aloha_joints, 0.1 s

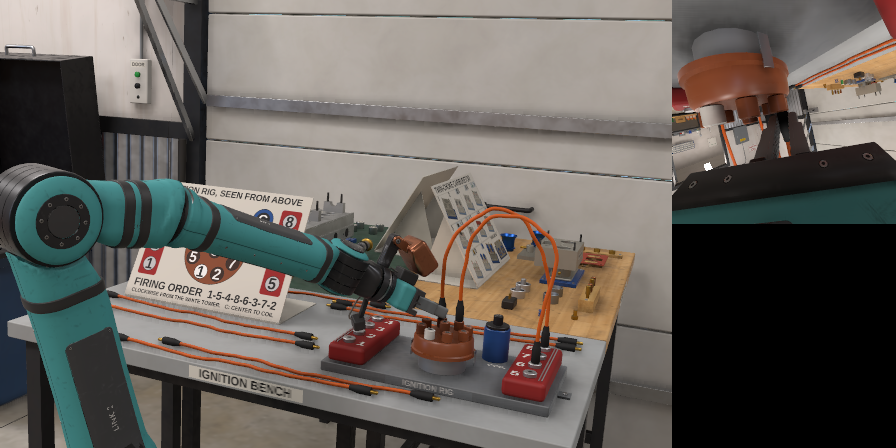R joints 19 -21 130 -72 20 81, 559 -252 119, 69 -59 -41, 65 76 0, 14. Base. Camera -795 -722 539, 87 45 -18, 46 -88 5
[0.335, -0.362, 2.273, -1.262, 0.357, 1.405, 0.12, 0.000, 0.000, 0.000]

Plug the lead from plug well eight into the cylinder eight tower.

[0.333, -0.363, 2.265, -1.192, 0.365, 1.337, 0.26, 0.000, 0.000, 0.000]
